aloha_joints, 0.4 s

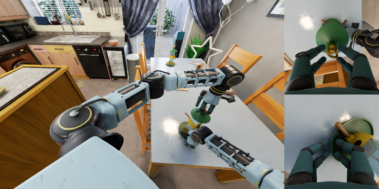R joints 73 1 -114 63 70 -49 50, 516 46 21, 26 13 -96, 86 42 29, 15, tips 19 -14 131, 19 17 132, -19 14 131, -19 -14 131. L joints 84 12 -76 57 77 -102 70, 574 93 264, -4 7 -100, -89 -45 0, 30, tips 18 23 131, 19 -23 131, -19 -22 131, -19 22 131. Torso joints 754. Base. Head 49 43. Camera 107 62 689, 48 55 -69, 75 -66 0
[1.465, 0.212, -1.323, 1.001, 1.335, -1.774, 1.228, 0.27, 0.018, 0.023, 0.131, 0.019, -0.023, 0.131, -0.019, -0.022, 0.131, -0.019, 0.022, 0.131, 1.275, 0.020, -1.989, 1.108, 1.216, -0.858, 0.873, 0.14, 0.019, -0.014, 0.131, 0.019, 0.017, 0.132, -0.019, 0.014, 0.131, -0.019, -0.014, 0.131, 0.754, 0.000, 0.000, 0.000, 0.850, 0.756]

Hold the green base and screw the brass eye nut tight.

[1.439, 0.199, -1.266, 0.989, 1.365, -1.787, 2.313, 0.26, 0.018, 0.023, 0.131, 0.019, -0.023, 0.131, -0.019, -0.022, 0.131, -0.019, 0.022, 0.131, 1.263, 0.013, -1.985, 1.082, 1.236, -0.857, 0.844, 0.00, 0.019, -0.014, 0.132, 0.019, 0.012, 0.131, -0.019, 0.019, 0.133, -0.019, -0.014, 0.131, 0.753, 0.000, 0.000, 0.000, 0.849, 0.756]
